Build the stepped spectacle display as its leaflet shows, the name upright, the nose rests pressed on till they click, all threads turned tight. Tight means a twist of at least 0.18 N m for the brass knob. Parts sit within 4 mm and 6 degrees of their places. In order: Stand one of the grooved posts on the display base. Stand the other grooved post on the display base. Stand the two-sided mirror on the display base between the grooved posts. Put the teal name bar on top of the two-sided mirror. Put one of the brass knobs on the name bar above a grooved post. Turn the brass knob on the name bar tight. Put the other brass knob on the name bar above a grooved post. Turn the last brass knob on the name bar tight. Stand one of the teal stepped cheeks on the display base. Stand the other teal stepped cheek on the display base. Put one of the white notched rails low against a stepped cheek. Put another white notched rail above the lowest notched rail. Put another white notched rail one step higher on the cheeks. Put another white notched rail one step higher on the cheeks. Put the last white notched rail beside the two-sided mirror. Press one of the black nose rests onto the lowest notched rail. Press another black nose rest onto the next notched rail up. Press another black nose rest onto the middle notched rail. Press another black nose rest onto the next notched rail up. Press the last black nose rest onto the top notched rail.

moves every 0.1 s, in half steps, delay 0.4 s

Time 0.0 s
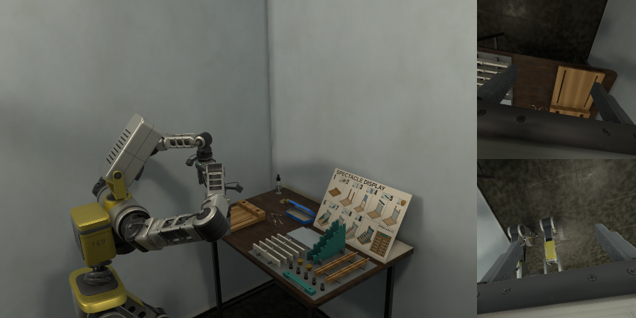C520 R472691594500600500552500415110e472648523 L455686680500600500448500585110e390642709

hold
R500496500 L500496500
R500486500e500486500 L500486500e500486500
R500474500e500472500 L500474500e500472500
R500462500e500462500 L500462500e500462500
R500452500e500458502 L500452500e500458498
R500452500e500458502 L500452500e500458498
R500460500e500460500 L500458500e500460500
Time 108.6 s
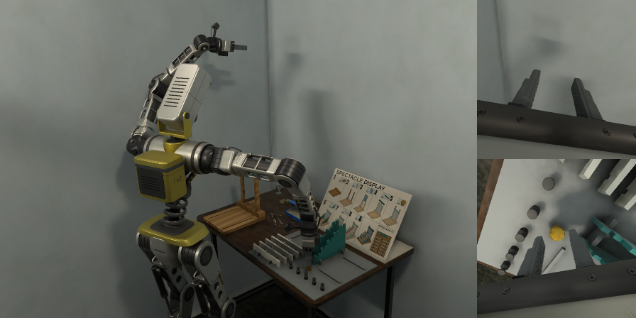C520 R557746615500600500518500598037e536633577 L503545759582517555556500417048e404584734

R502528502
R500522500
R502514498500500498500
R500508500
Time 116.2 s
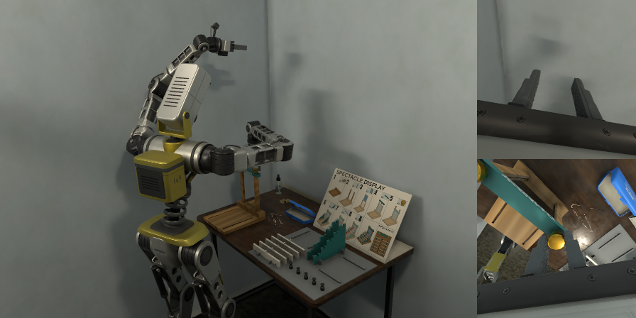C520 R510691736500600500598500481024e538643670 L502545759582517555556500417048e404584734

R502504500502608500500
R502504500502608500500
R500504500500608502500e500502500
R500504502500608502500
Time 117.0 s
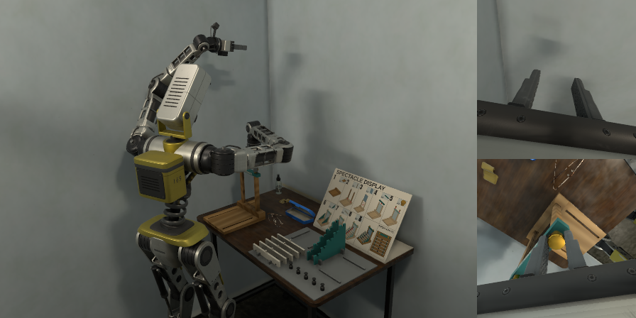C520 R510691736500600500473500404024e538645670 L502545759582517555556500417048e404584734

hold
R500500500500500500500
hold
hold
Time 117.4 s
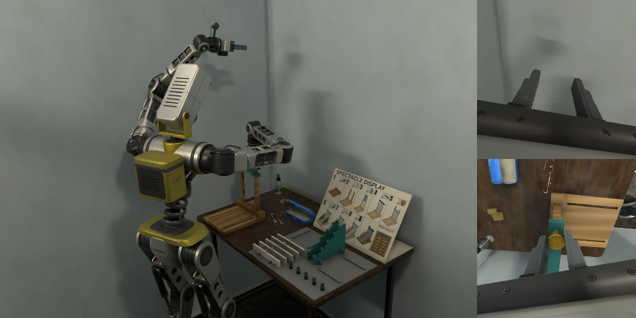C520 R510691736500600500438500421024e538646670 L502545759582517555556500417048e404584734

hold
R500500500500500500510
R500500500500500500509
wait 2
R500500500500496500500
R500502500500460500500
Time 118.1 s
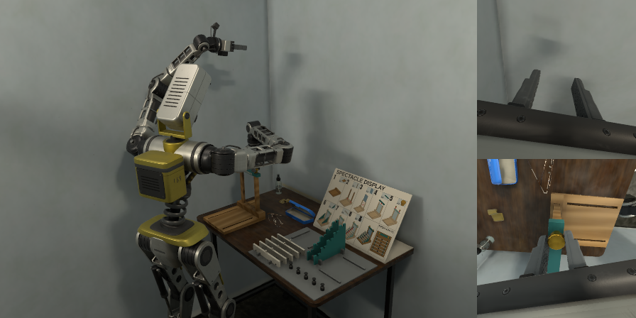C520 R510691736500600500438500421034e538646670 L502545759582517555556500417048e404584734

R500504500500418498500
R500502500500398498500
R500500500500392500500
R500500500500392500500e502490500
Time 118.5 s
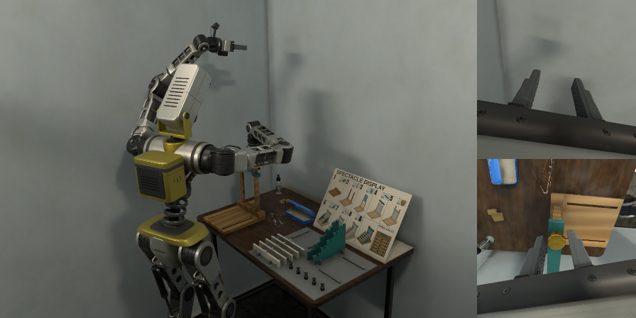C520 R510691736500600500443500418033e538646670 L502545759582517555556500417048e404584734

R500500500500392500500
R500500502500392500500
R500500500500392500500
R500500500500392500500e500490502
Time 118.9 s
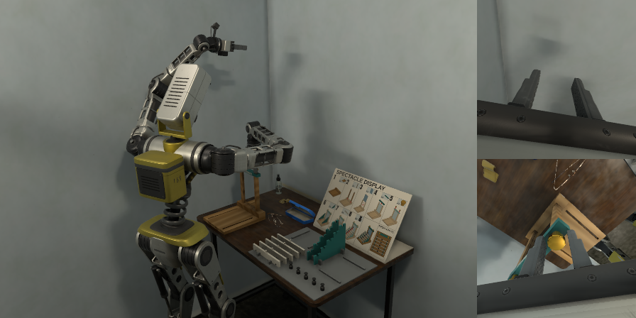C520 R510692736500600500516500401033e538645670 L502545759582517555556500417048e404584734

R500500500500392500500
R502500500500392498500
R500500500500392498500
R500500500500392500500
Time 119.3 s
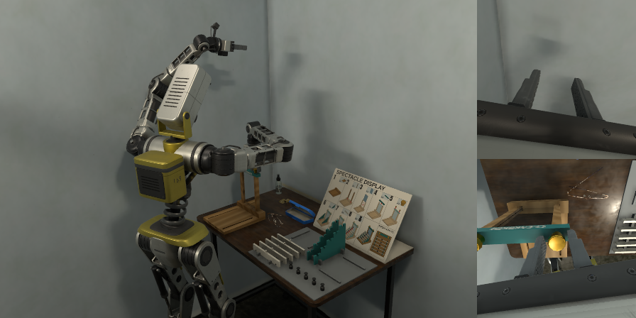C520 R510692736500600500584500445033e538644669 L502545759582517555556500417048e404584734

R500500500500392500500e500494502
R500500500500392498500
R500500500500392498500
R500500500500392500500
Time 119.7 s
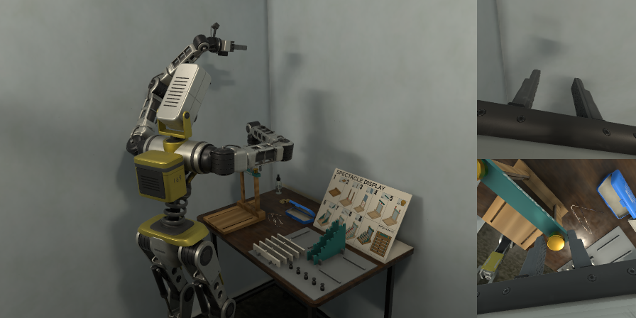C520 R510692736500600500597500525033e538643669 L502545759582517555556500417048e404583734

R500500500500392500500e500490502
R500500500500392500500
R500500500500392498500
R500500500500392498500
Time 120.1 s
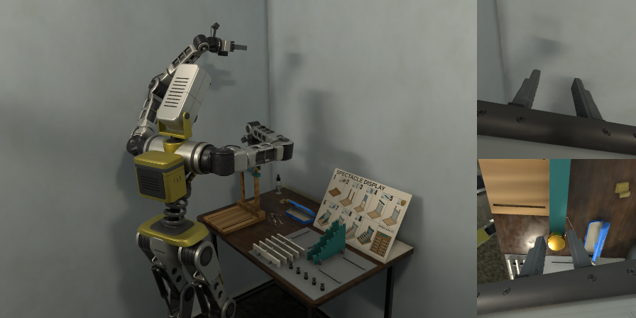C520 R510692736500600500537500593033e538643669 L502545759582517555556500417048e404584734

R500500500500392500500
R500500500500392500500e502494498
R500500500500392500500
R500500500500392500500
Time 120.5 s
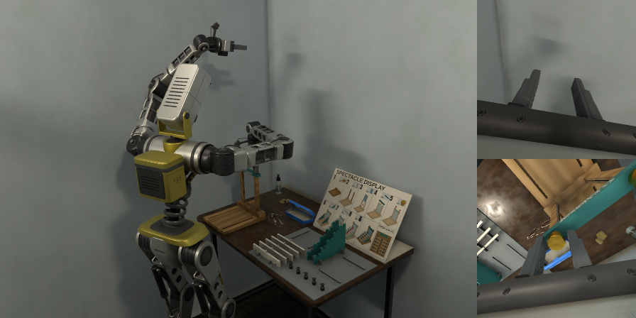C520 R510692736500600500466500594033e538642669 L502545759582517555556500417048e404584734

R500500500500396498500
R500500500500430498500
R500500500500472500500
hold
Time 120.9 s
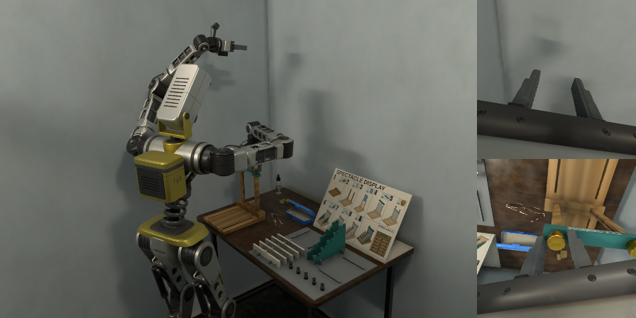C520 R510692736500600500408500539033e538641669 L502545759582517555556500417048e404584734

R500500500500500500480
hold
R500500500
hold
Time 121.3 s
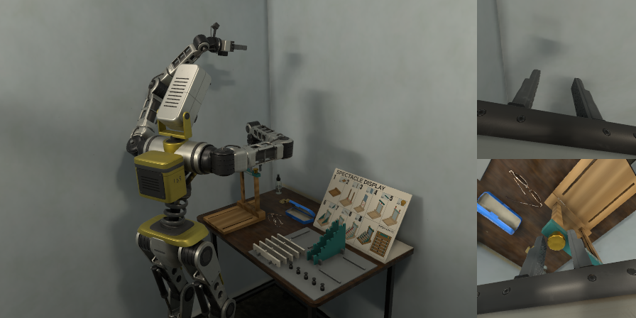C520 R510692736500600500400500497033e538641669 L502545759582517555556500417048e404584734

R500500500500504500500
R500500500500538500500e500494500
R500500500500582502500
R500500500500604502500
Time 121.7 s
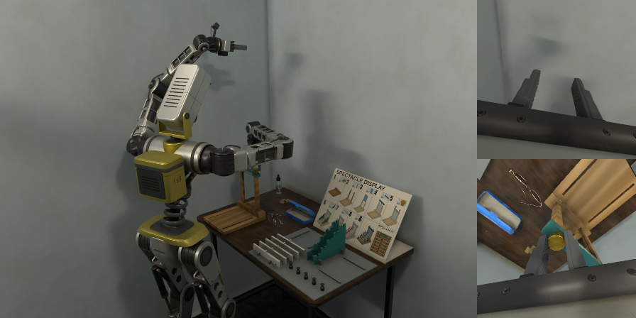C520 R510692736500600500400500497024e538641669 L502545759582517555556500417048e404584734

R500500500500608500500
R500500500500608500500e500500500
R500500500502608502500
R500500500502608502500
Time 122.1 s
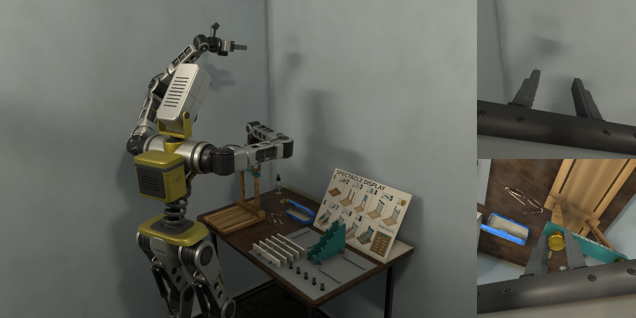C520 R511692736500600500412500547024e538641669 L502545759582517555556500417048e404583734

R500500502502608502500
R500500502502608500500e500500500
R500500502502608500500
R500500502502608500500
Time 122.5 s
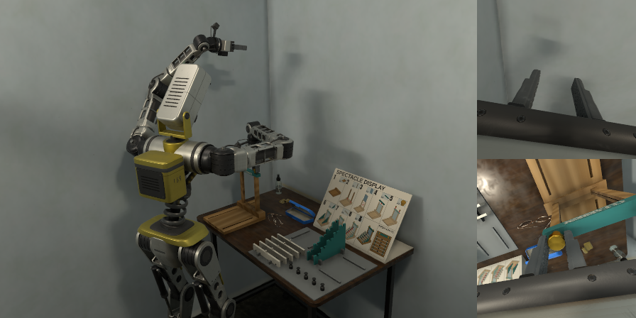C520 R511692736500600500475500597024e538642669 L502545759582517555556500417048e404584734

R500500502502608500500e500502500
R500500502502608500500
R500500500502608500500
R500500500502610500500e502502498
